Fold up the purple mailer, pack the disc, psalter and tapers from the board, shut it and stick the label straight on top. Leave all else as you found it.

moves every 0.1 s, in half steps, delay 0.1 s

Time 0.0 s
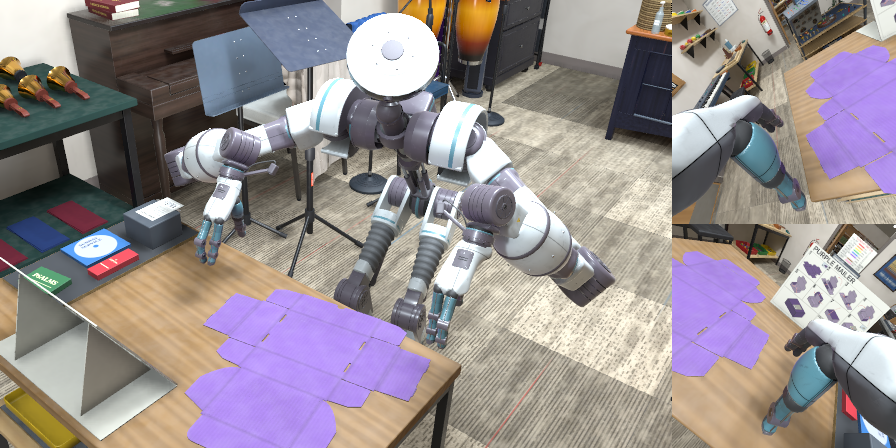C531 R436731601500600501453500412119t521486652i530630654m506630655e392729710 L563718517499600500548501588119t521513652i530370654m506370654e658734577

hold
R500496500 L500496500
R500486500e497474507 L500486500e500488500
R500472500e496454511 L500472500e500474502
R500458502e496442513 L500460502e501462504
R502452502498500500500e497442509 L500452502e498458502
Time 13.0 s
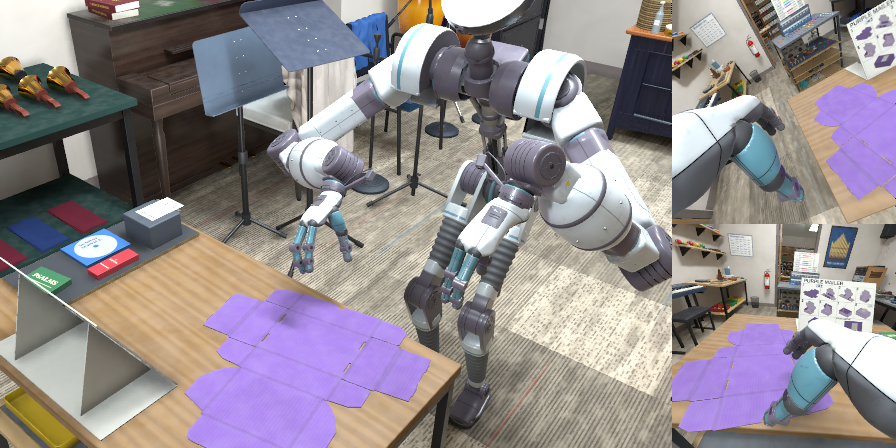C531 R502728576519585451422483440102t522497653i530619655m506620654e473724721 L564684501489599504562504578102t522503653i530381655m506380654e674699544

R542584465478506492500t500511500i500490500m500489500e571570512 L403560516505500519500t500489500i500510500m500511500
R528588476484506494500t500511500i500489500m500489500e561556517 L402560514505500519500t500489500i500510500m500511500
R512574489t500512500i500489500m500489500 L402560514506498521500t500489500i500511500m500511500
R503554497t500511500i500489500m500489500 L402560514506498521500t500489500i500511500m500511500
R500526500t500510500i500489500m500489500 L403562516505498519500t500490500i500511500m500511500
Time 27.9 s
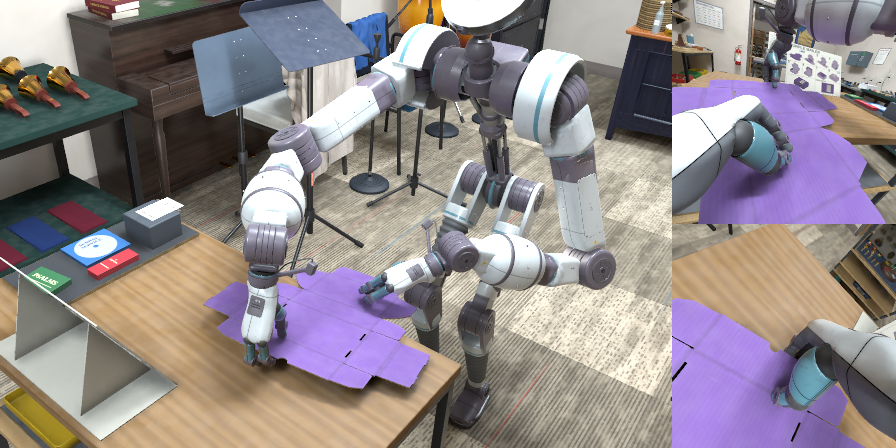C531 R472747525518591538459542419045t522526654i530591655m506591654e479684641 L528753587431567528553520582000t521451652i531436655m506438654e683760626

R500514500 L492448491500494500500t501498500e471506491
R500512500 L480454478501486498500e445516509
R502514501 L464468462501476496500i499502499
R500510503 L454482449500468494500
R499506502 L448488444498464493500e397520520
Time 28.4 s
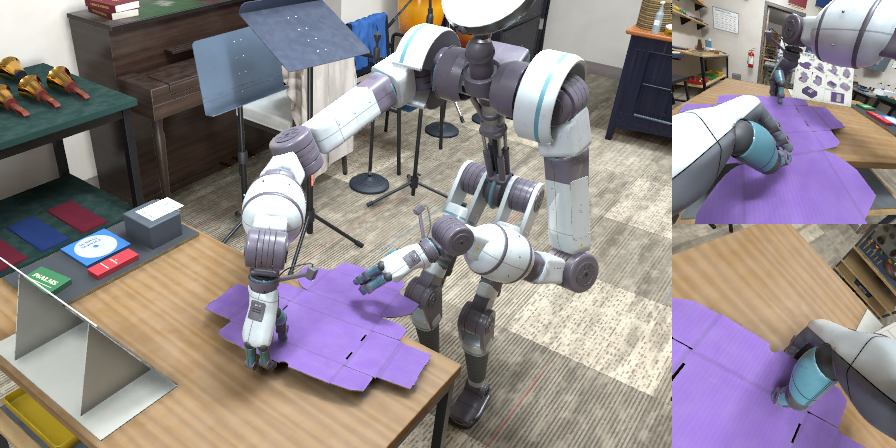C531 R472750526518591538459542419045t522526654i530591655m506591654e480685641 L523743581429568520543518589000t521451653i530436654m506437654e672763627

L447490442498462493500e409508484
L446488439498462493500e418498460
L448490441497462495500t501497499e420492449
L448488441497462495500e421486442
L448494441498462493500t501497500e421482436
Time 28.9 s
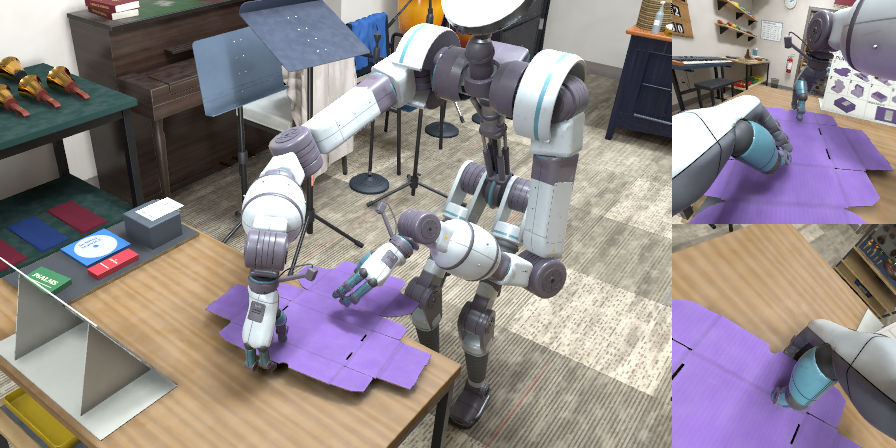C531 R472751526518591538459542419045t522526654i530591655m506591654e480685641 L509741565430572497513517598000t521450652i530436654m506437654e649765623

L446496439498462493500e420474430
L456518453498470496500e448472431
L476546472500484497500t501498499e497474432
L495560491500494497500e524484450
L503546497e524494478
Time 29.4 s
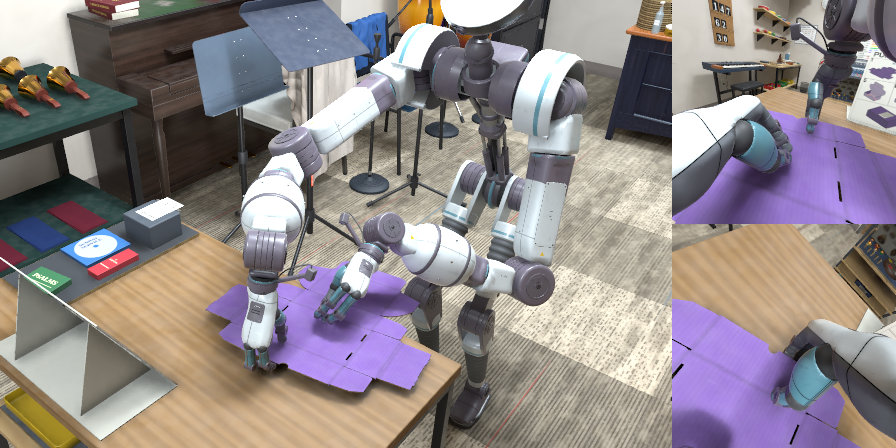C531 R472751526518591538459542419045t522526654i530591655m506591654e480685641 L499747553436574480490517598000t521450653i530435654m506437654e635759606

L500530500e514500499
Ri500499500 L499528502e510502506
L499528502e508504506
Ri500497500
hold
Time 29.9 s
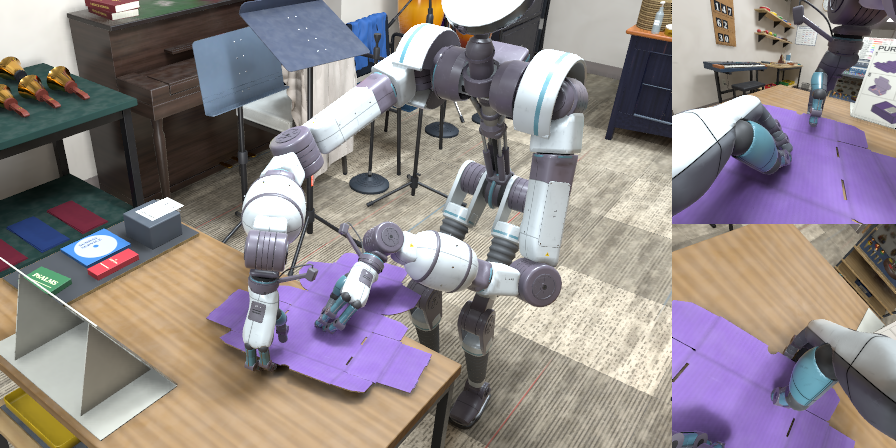C531 R472751526518591538459542419046t522526654i530593655m506591654e480685641 L499752552436574479489518598000t521450652i530435654m506438653e639758603

Ri500496499
Ri500496499m500499501
Ri500496499 L500522503
Ri500496499 L500526503
R512492502 L500528503
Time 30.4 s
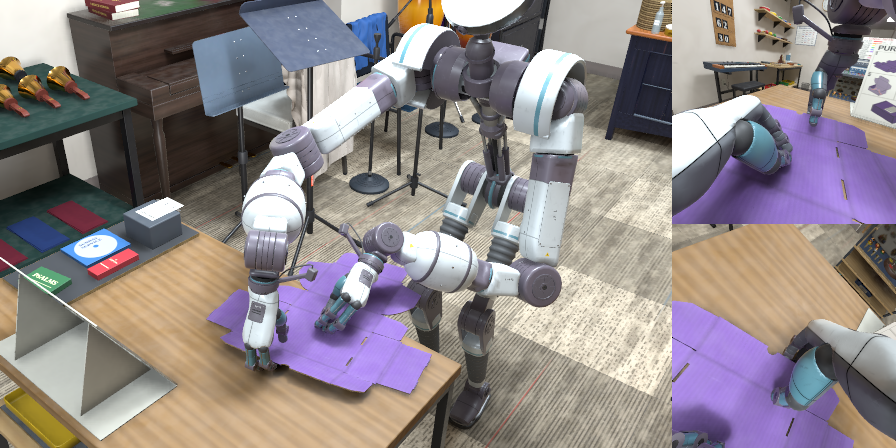C531 R472751526518591538459542419045t522526654i530592655m506591655e480685641 L499752552436574479489518598000t521450652i530435654m506438653e639758603

R532480509498500499500
R540468521496500492500
R530460533493500481500m500500499
R516462540489500473500i500495500m500499499
R511472540489500467500m500498499
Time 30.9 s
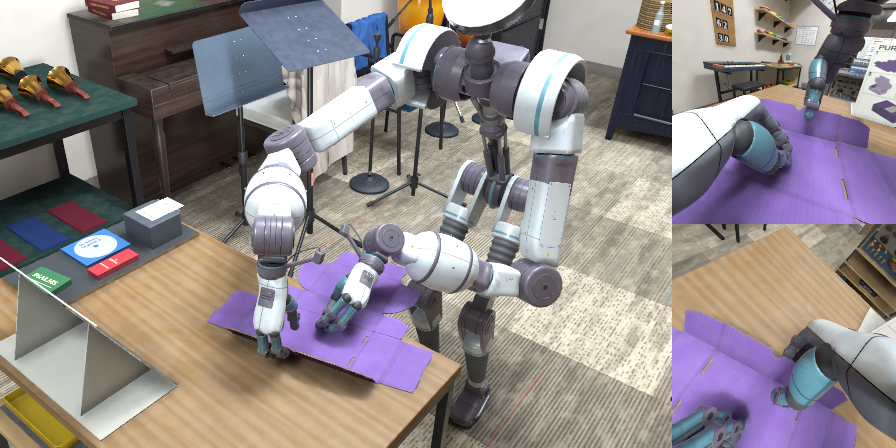C531 R479744531526590534462542417047t522526654i530592654m506593655e475687647 L500752552436574479489518598000t521451653i530435654m506439651e639758604

R512482539489500467500 Li500503499
R515490538489500467500i500494499m500497499e477530559
R514496533490500471500i500494499
R509500526494500476500m501496499 Lt501497500
R507502514497500485500
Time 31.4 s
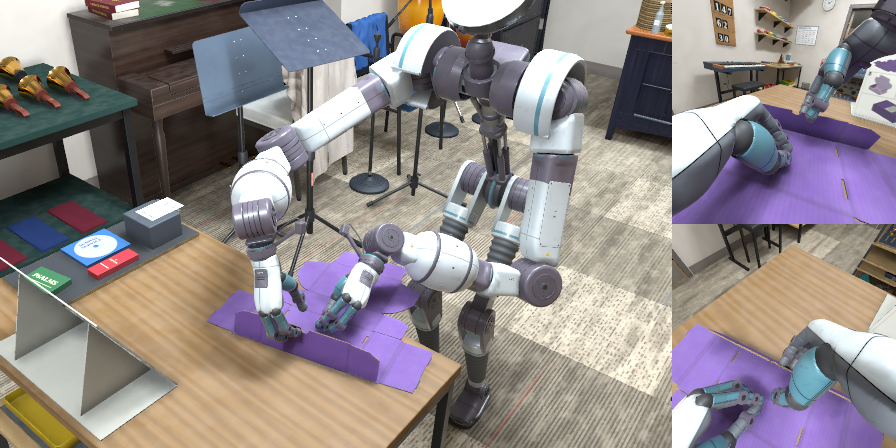C531 R484739540548584525473541413045t522526654i530588654m505593655e469694662 L500752552436574479489518598000t521451653i530436654m506439652e639758604

R503506505i501500500
Ri500503501m500494499 Lt501498499
R500506500501500498500i500504501m500494499 Li500502500
Rm500494499
Rm500494499 Li500502499
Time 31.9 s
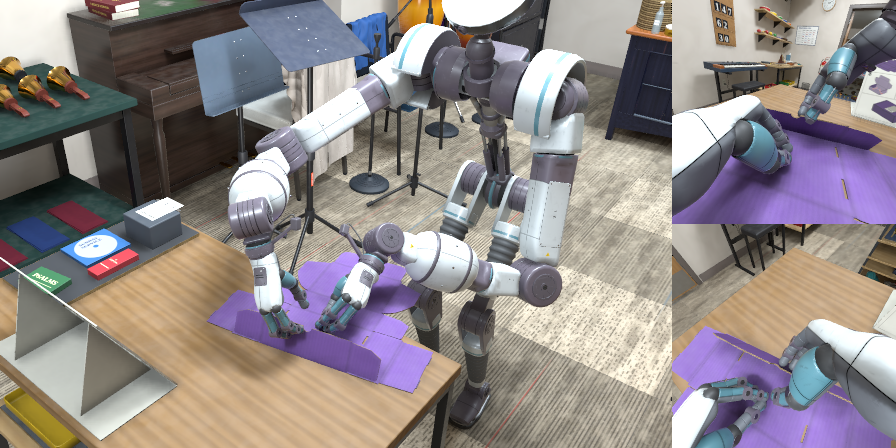C531 R485739541552582524475541412045t522526654i530590655m506592655e468696665 L500752552436574479489518598000t521451653i530436655m506439652e639758604

R503510505500498494500m500493499 L496522502t501497500i500503499
R510514519497498485500 L496518502
R514520527494498479500 L497516503t501497499
R511522527495498481500
R508524522497498485500
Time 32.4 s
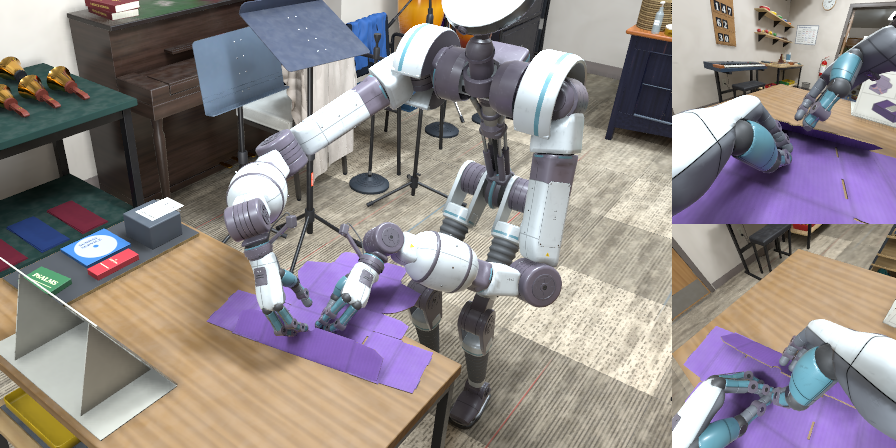C531 R487741545559578521480539410044t522525654i530590655m506589654e468700669 L500752552436574479489518598000t521451653i530436655m506439652e639758604

R506526515m500497499 Li500502499
R507530514501500496500m500498500
R508534512
R507534511m499500502 Lt500497499
Rm499501503
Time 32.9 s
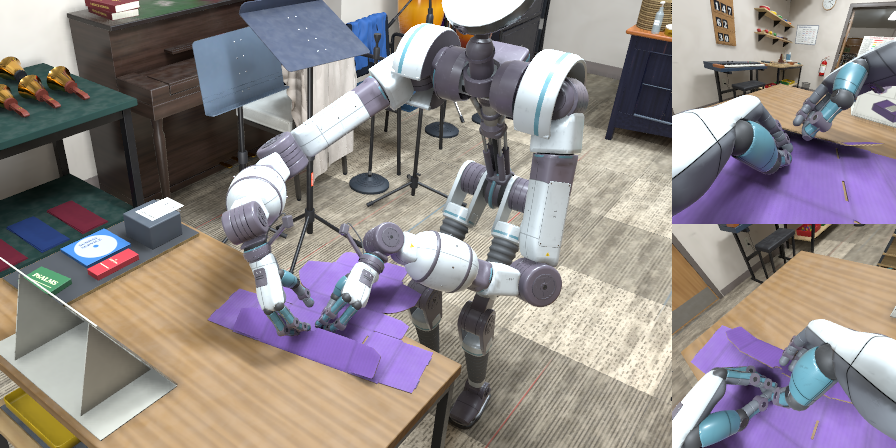C531 R488743547562576519483537409043t522526654i530590655m507587652e468704674 L500752553436574479489518598000t521451653i530436655m506440651e639758604

Rm499503503 Li499502499
Rm499504504
Rm498505504
R505528507 L496518499
R505532507m498506505 L496520499
R507534511m498507505 L499522502
R508534515m498508506 L500522506
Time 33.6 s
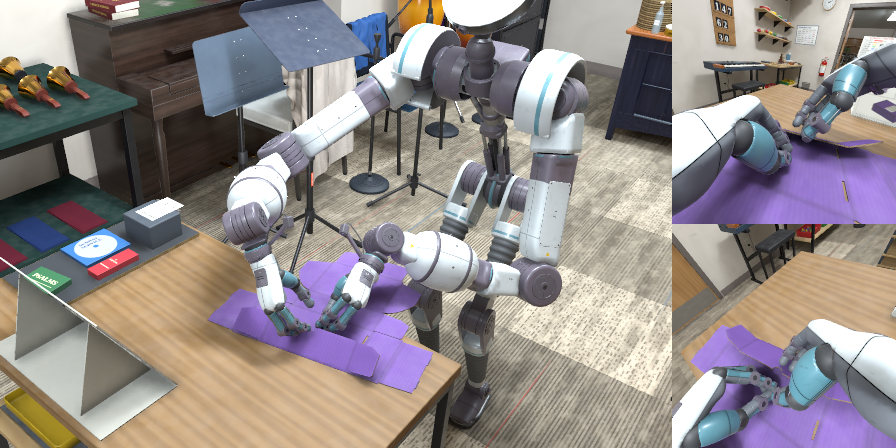C531 R488743547562576518482536408042t522526654i530590655m506586652e468704674 L500752552436574479489518598000t521451653i530436654m506440651e639758604

R515534520508502496500m498509506 L507522511501504498500
R522536529508506496500m498509506 L514522517501506498500
R527536536508508496500m497511506e493516539 L520522522503508500500e537504502
R531536541508508496500 L524522528503508500500e543504502
R534536544509508495500m497512505 L527522530501508498500
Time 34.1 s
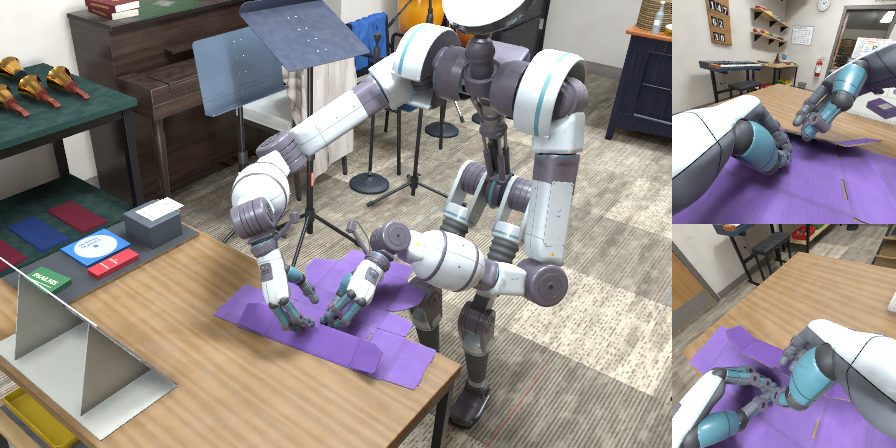C531 R491743552563577515478535409043t522526654i530590655m506588654e467706680 L503752557435573482493518598000t521451653i530436654m506439652e643759604

R537538546509508495500m497512505 L528522532503510497500
R537538546509508495500m497512505 L530522530503510497500
R537538546509508495500m497512505 L530524530503510497500
R535540542511508493500 L527524527503508497500e544500503
R530540538511506493500m497511505 L523524525504508498500e538498501
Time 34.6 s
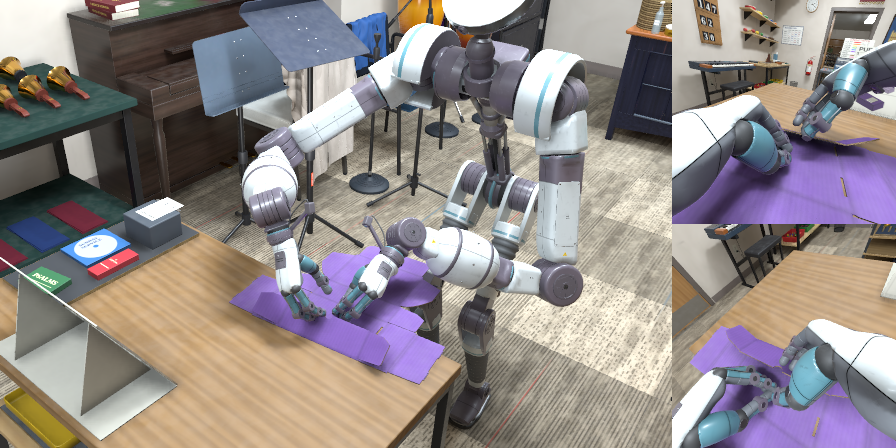C531 R498742561563577509471535411045t522526654i530590655m506591654e464708692 L511752565433573487501519598000t521451653i530436654m506437653e654759605

R526540532511504493500 L517524520504506498500e533498504
R521540525511504493500 L513524516
R516542518 L508524509503504497500
R513542513
Rm496508505
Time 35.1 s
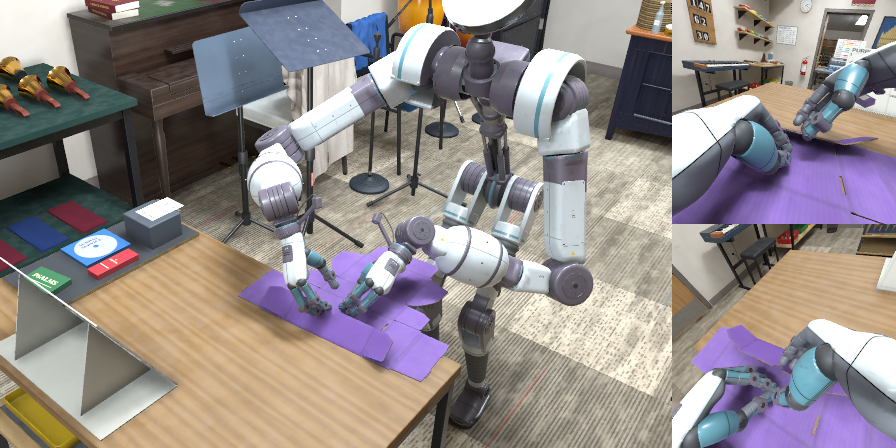C531 R501742565564576506468534412046t522526654i530590655m507594654e464709699 L514752569433573489505519598000t520451653i530436654m506434654e660759605

Rm496507505
Rm496506505
Re512522495
Rm495505505e529546493
Re546566489
Re556572487
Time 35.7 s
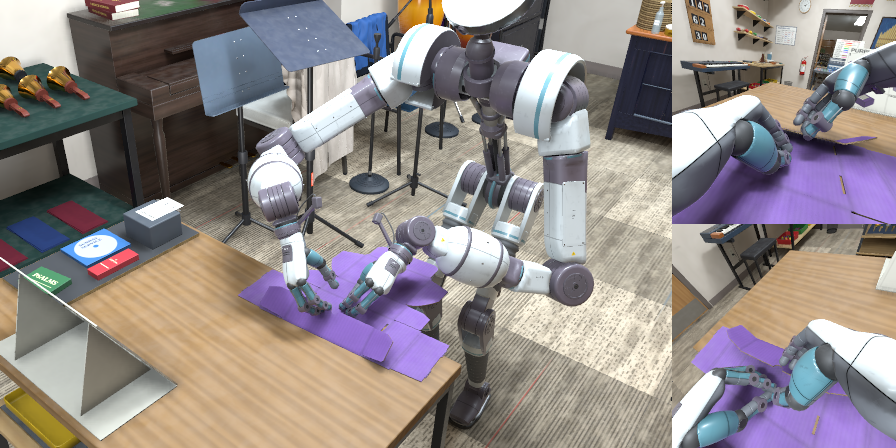C531 R501742565564576506468534412046t522526654i530590655m506593655e466712698 L514752569432573489506519598000t520451653i530436654m506434654e660759605

Rm496504504e558572484
Rm496504504e562572482
Re566570477
Re570566475
Rm496503504e572562474 Li500502500
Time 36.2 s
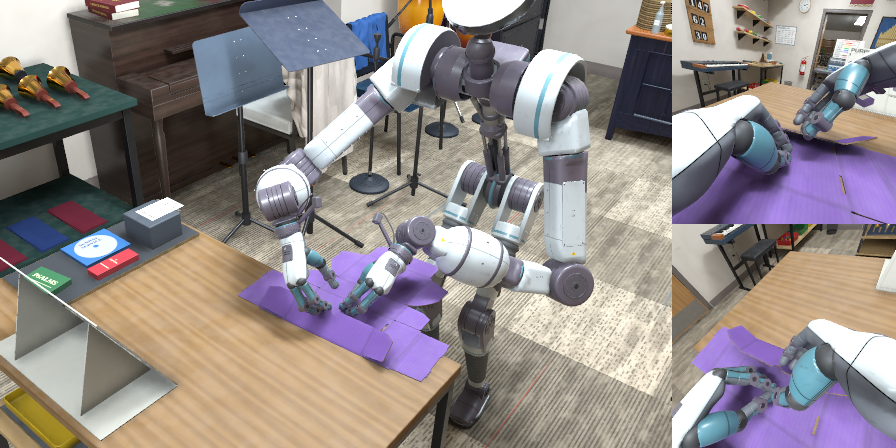C531 R502742565564576506468534412046t522526654i530590655m506593655e479728694 L514752569432573489506519598000t520451653i530436654m506434654e660759605

Rm496503503e570556473
hold
Rm496502503e525520492 Li500502499
R509542511
hold
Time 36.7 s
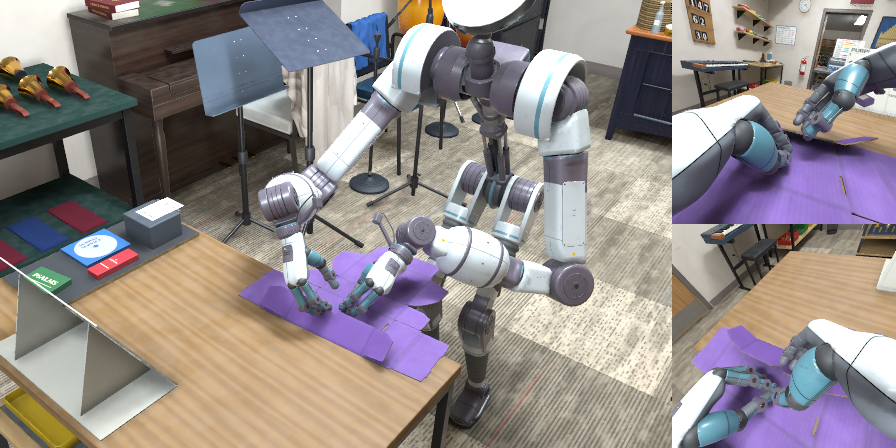C531 R502742565564576506468534411045t522526654i530590655m506592655e490738689 L514752569433573489505519598000t520451653i530436655m506435654e660759605

hold
hold
hold
Rm495502503 Lt501497500
hold
hold
Rm496501503 Li500503499
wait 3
Rm496500503
Lt501498499i500502499
hold
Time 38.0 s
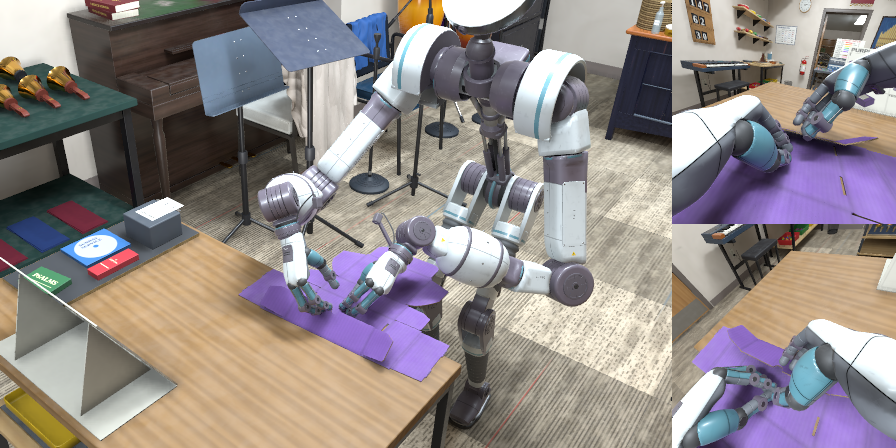C531 R502742565564576506468534411045t522526654i530590655m506592655e491738689 L514752569433573489505519598000t521450653i530436655m506436654e660759605

L499524502
hold
hold
hold
hold
Rm497502503
hold
Rm497503503
hold
hold
hold
hold
hold
hold
hold
hold
Rm496504504
hold
hold
hold
hold
hold
hold
hold
hold
hold
hold
hold
hold
Rm497505504
hold
hold
Rm496505504
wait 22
Rm495506505
hold
hold
hold
Rm496506504
hold
hold
hold
hold
Rm496506503
hold
hold
Li499503499
hold
hold
hold
hold
hold
R496516489514500499500t499503500i500497500m498502503
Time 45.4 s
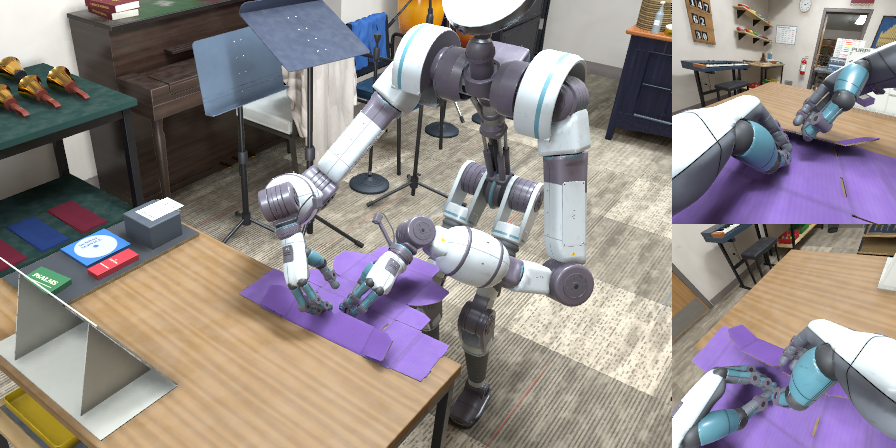C531 R502742566564576506468534412045t522526654i530590655m506591654e491738689 L514752569433573489505519598000t521450653i529436654m506436653e660759605

R483494470517500504500t499506499i500494499m500496501
R475486455520500514500i500493500m501495500
R472480458518498523500t500503499i500498499m501496498
R474474491503488521500t501509498i500494498m500495498 L499524502504500498500
R473466527486478514500t501506499i500497499m500497499
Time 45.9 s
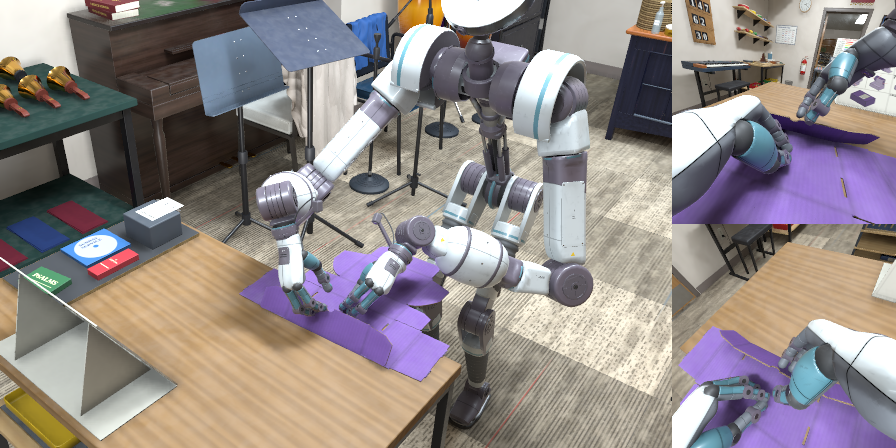C531 R497739559557581515465540415034t521531653i530584655m506587655e486730678 L514752569433573489505519598000t521450653i529436654m506437653e660759605

R472464549475474508500t500503500i500498500m500498500
R474466553473474504500i500501501
R473484553472476500500t500501500i500499500m500498500
R475502555469480497500t500503500i500497500
R474518559467482496500t500498501i500502501m500500501
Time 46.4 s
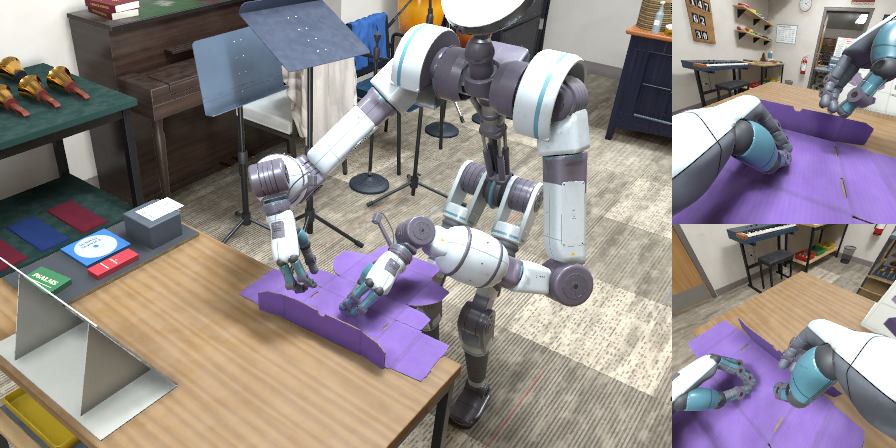C531 R490730570547588509482519404027t522536652i530581654m506584654e481729690 L514752569433573490505519598000t521450653i529436654m506437653e660759605

R474522562464484496500t499496501i500503501m500500501
R474524562465486495500 Li500502499
R474526562465486495500
R474526559465484495500t500499500
R474526559465484495500
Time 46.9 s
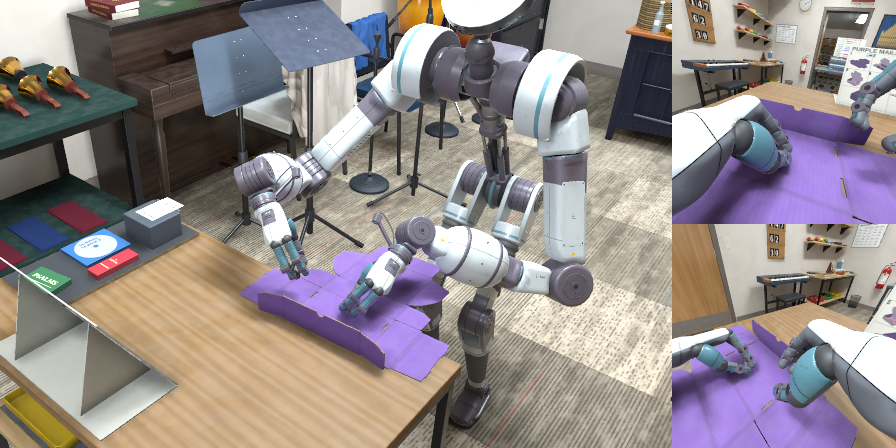C531 R484734585549587488497488401029t521533653i530583655m506583655e486738715 L514752569433573490505519598000t521450653i530436654m506437653e660759605

R474526559465486495500
R473528561465486495500
R473528561465484495500
R475528558465484495500e547528529
R481528554465490495500e554532522
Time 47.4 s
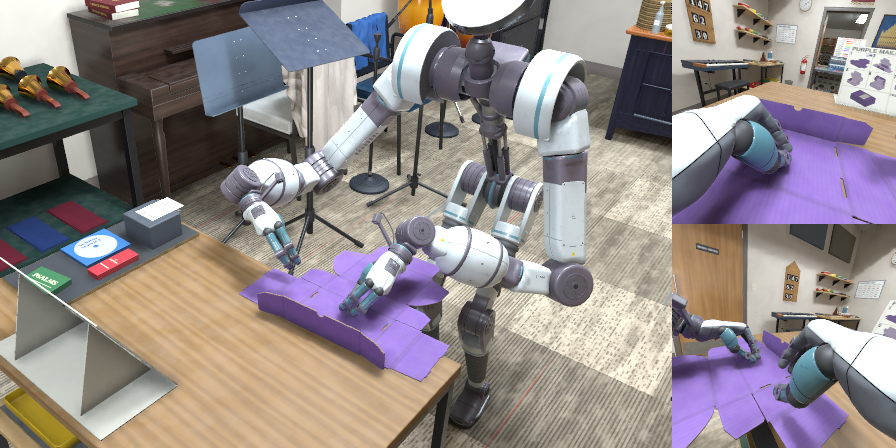C531 R478739600554578469509458410030t521533653i530583655m506583655e496745731 L514752569433573490505519598000t521450653i530435654m506437653e660759605

R488528552464496496500
R500526544467506499500
R507526535469516500500
R515524528470522498500
R517524527470522498500
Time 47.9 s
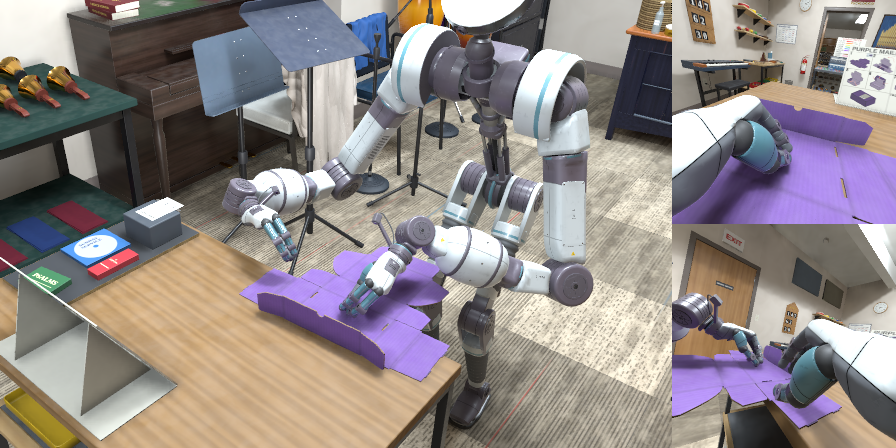C531 R476744612554564445508432428030t521533653i530583655m506583655e514754739 L514752569433573490505519598000t521450653i530435654m506437653e660759605

R518524525470522498500
R516526524469522500500
R518524525469524500500
R516524524469524500500e601520501
R518524523470522501500e578508519
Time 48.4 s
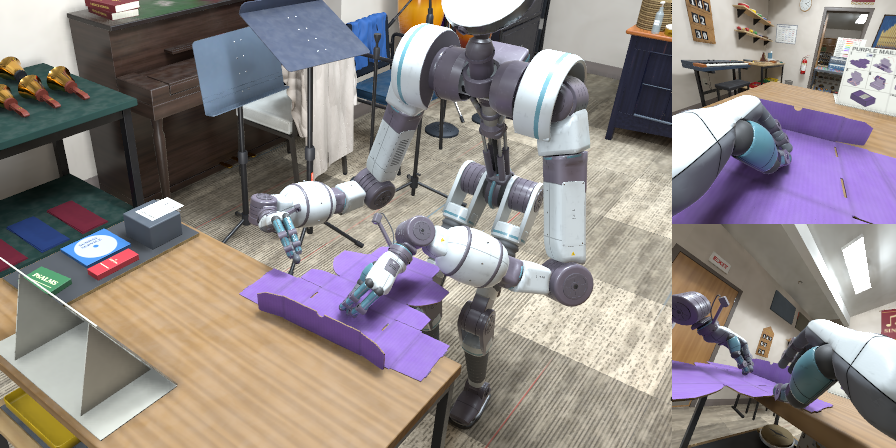C531 R480748618540545420495414449030t521533653i530583655m506583655e543763740 L514752569433573490505519598000t521450653i530435654m506437653e660759605

R516524524470522501500e566502524
R516528524470522498500e569502514
R516534521473520498500e564504501
R509542511482512500500e532500506
R504546501490506499500e498496514
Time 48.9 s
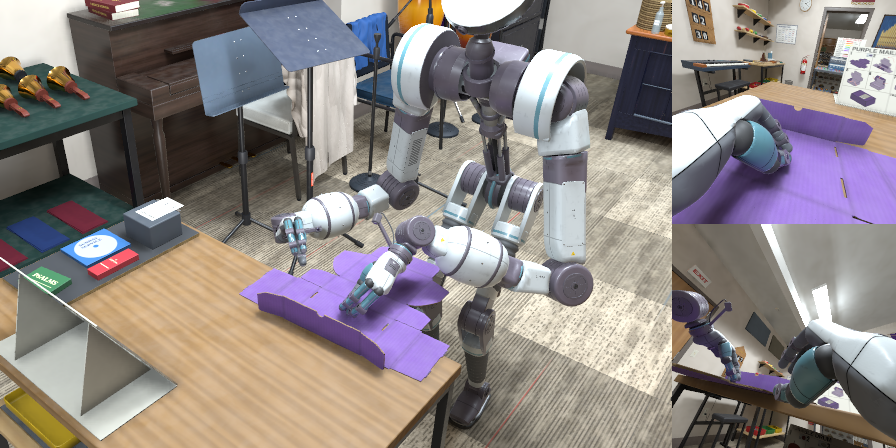C531 R484753624521521405487404476030t521533653i530583655m506583655e562765744 L514752569433573490505519598000t521450653i530435654m506437653e660759605

R498532499
hold
hold
hold
hold
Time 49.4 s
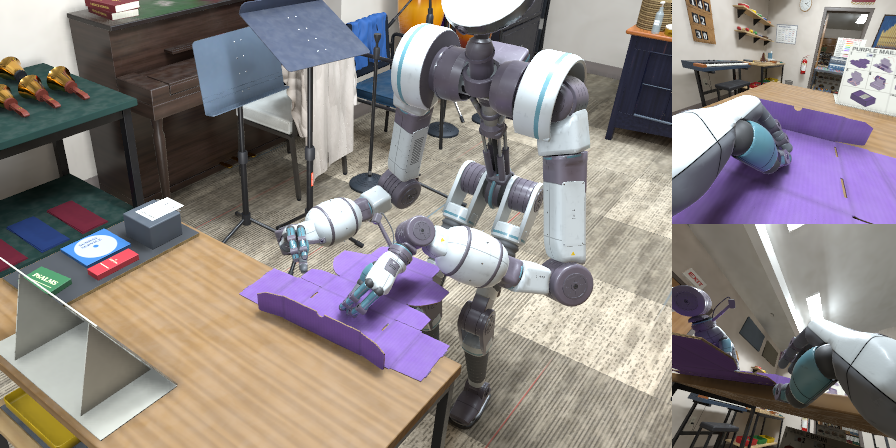C531 R484759624519517403487403481030t521533653i530583655m506583655e562764745 L514752569433573490505519598000t521450653i530435654m506437653e660759605

hold
R497504497
hold
R498504496
hold
hold
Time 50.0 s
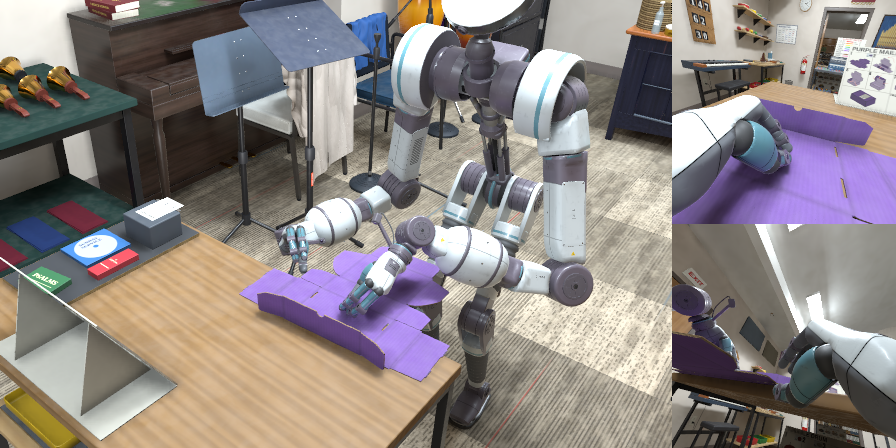C531 R484760624519517403487403480030t521533653i530583655m506583655e562764745 L514752569433573490505519598000t521450653i530435654m506437653e660759605

R521502478500494500500
R544504456498488499500
R560504441496484499500
R561504439496484499500e500506472
R561504439496484499500e496506473
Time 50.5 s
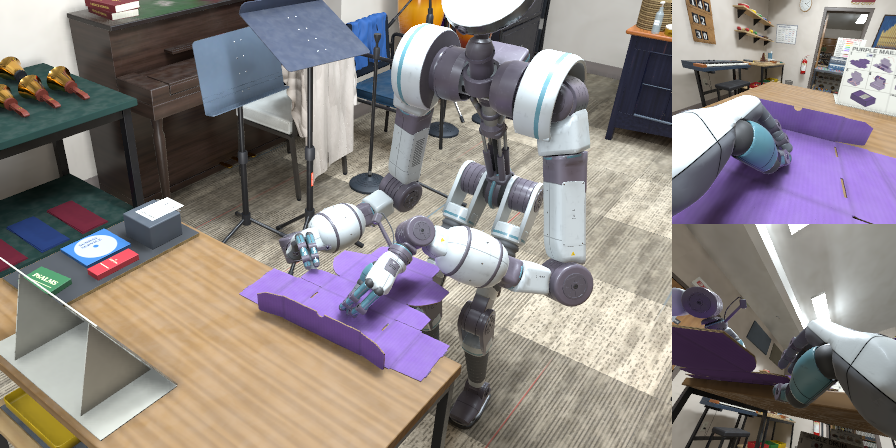C531 R494760615527515405488403481030t521533653i530583655m506583655e563765741 L514752569433573490505519598000t521450653i530435654m506437653e660759605

R559504442497484497500e487504484
R550504453497488497500e476500498
R534502466498490499500e477498499
R515504482e488500498
R504502493500498500500
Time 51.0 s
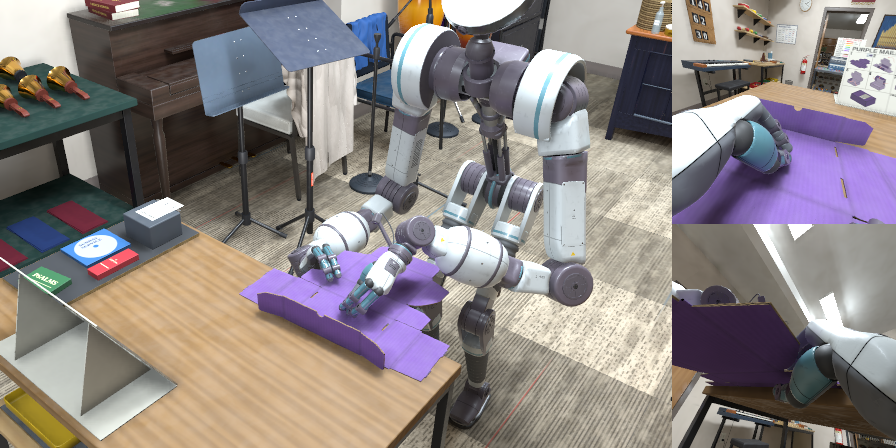C531 R507760603538512408489402483030t521533653i530583655m506583655e559766737 L514752569433573489505519598000t521450653i530435654m506437653e660759605

hold
hold
Rt500501500i500498500m500497500
Rt500504500i500494500m500494500
hold
Rt500504501i500494500m500494500
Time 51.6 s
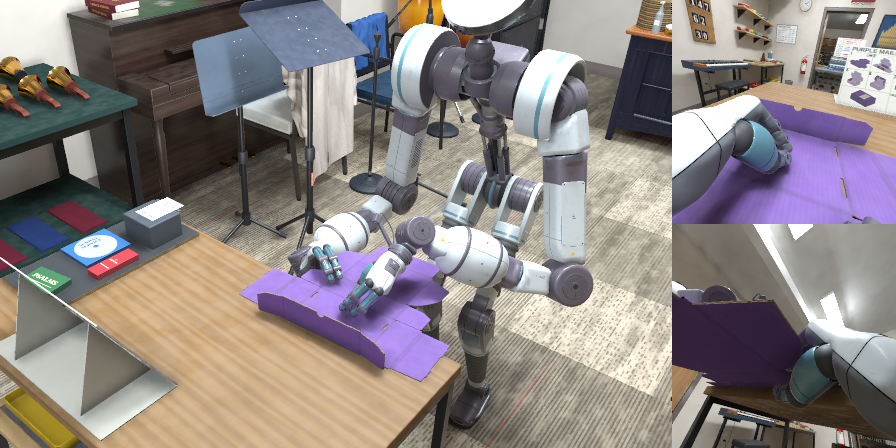C531 R507760603538512408489402483026t521534653i530581655m506581655e559766737 L514752569433573490505519598000t521450653i530435654m506437653e660759605

Rt500504501i500494500m500494500
Rt500504500i500494500m500494500
Rt500506500i500494500m500494500
Rt500507499i500494499m500499499
Ri500494500
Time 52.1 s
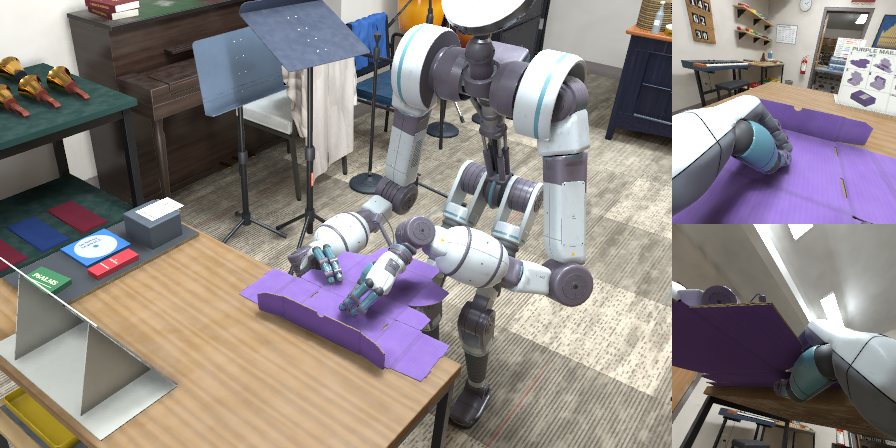C531 R507760603538512408489402483011t521541654i530572655m506572655e559766737 L514752569433573490505519598000t521450653i530435654m506437653e660759605

Rt500506500i500494500
hold
Rt500499500i500498499
Rt501509497i500492497m500496499
Rt502519492i499486494m501493497
Rt503526489i499482492m501491496
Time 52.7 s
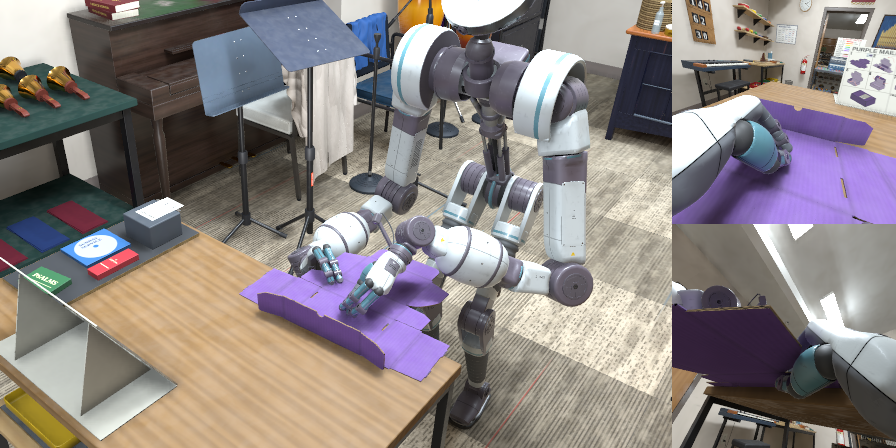C531 R507760603538512408489402483001t521547653i530565655m506572654e559766737 L514752569433573490505519598000t521450653i530435654m506437653e660759605

hold
Ri499482492m500492497
hold
hold
hold
hold
Lt501498499
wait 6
Rt504525490i496482492m500492496 L512492495t501501500i500499500m499497502
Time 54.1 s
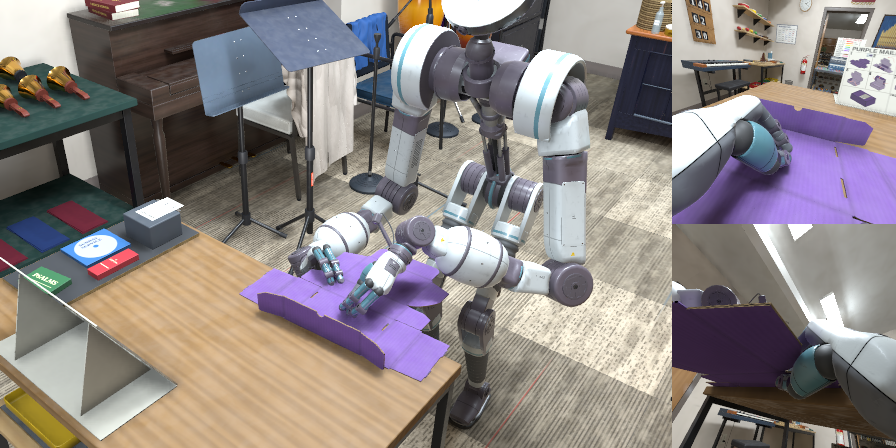C531 R507760603538511408489402483000t522548653i533564655m506571654e559766737 L514752569433573490505519598000t521450652i530436654m506437653e660759605

L528462482503502497500t500513502i501487502m499486503e517486473
L552444460498508499500t501525501i500475502m500473502e551468446
L570448444494516498500t500528501i500468501m500470501e586448429
L584468434493522496500i500480498m500480499e618432424
L588478430490524497500i500490498m500490499e633416426
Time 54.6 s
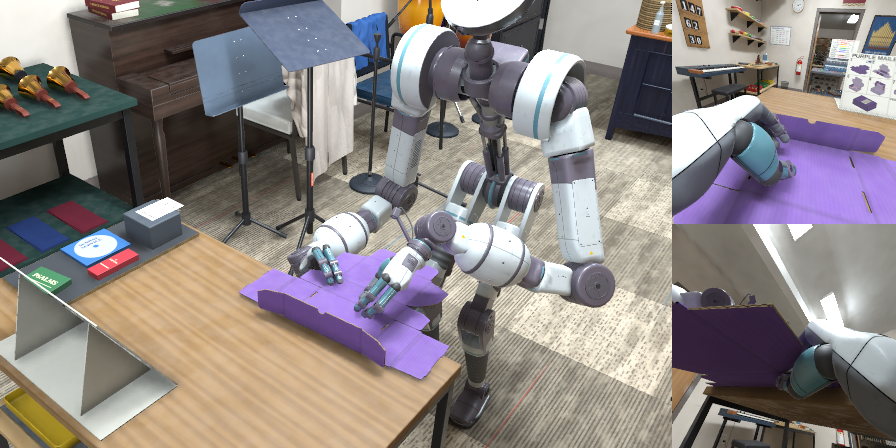C531 R507760603538511408489402483000t521548653i531564655m505571654e559766737 L526742560434575493513521597047t521476654i530408656m506408656e670753595

L590484430490526497500t500503499i500498499e639400431
L590482430490526497500e636386437
L590482430491526495500e630372442
R500500500501500498500 L589484431491526495500e623362449
R498496499511500493500 L588484435490528497500e613350456
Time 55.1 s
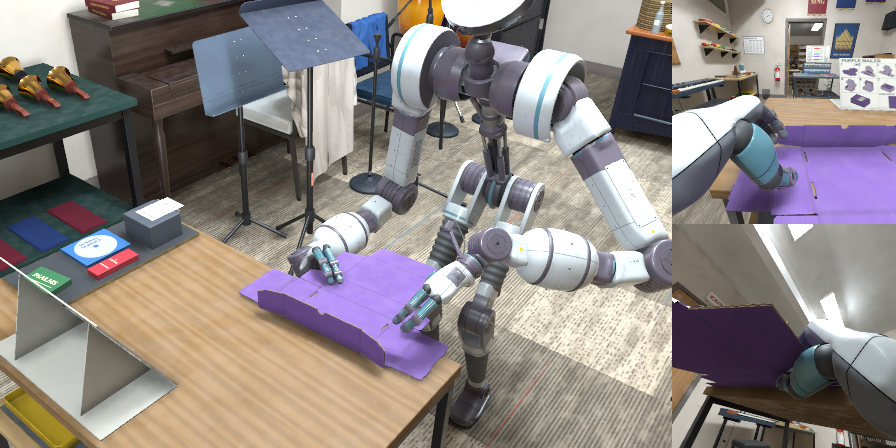C531 R507760603538511408489402483000t521548653i531564655m505571654e559766737 L549738543436577500535529589058t521481653i530403655m506403655e704727578

R497490497522500487500 L583488444488532495500
R495484496528498482500 L564496467487534494500
R493484496531498479500 L543506492487534494500
R491484495531498479500 L528512508487536494500
R490484494531500479500e437476557 L521514515487536494500
